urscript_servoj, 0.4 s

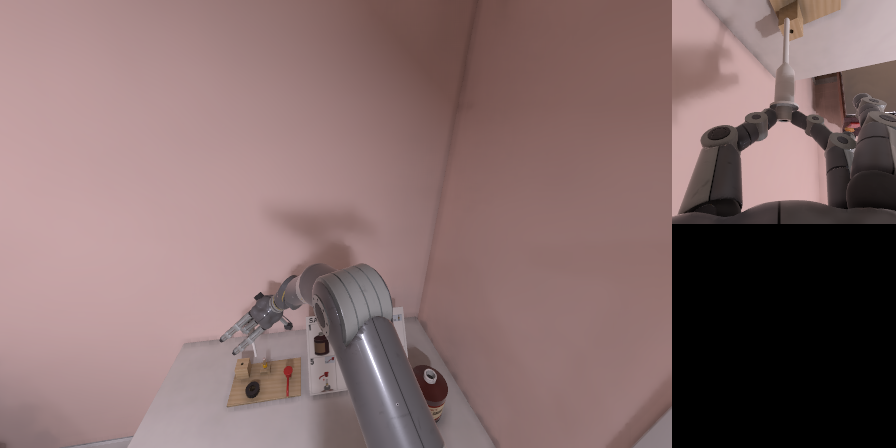R joints -29 39 -1 91 60 38 161, 654 476 319, 23 68 -69, -95 32 0, 16, tips 0 -21 175, 30 98 175, 0 18 177, -30 98 175. Torso joints 874. Base. Camera 33 157 979, 92 0 -39, 0 -100 0
servoj([-0.5129, 0.6884, -0.0254, 1.5819, 1.0515, 0.6590, 2.8164])
rq_move(229)
set_thumb([0.000, -0.021, 0.175])
set_index([0.030, 0.098, 0.175])
set_middle([0.000, 0.018, 0.177])
set_ring([-0.030, 0.098, 0.175])
set_torso([0.874])
set_base([0.000, 0.000, 0.0000])

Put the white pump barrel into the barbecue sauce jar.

servoj([-0.4211, 0.4972, -0.0472, 1.8136, 1.0982, 0.6646, 2.7425])
rq_move(254)
set_thumb([0.000, 0.000, 0.166])
set_index([0.030, 0.096, 0.176])
set_middle([0.000, -0.013, 0.162])
set_ring([-0.030, 0.096, 0.176])
set_base([0.000, 0.000, 0.0001])
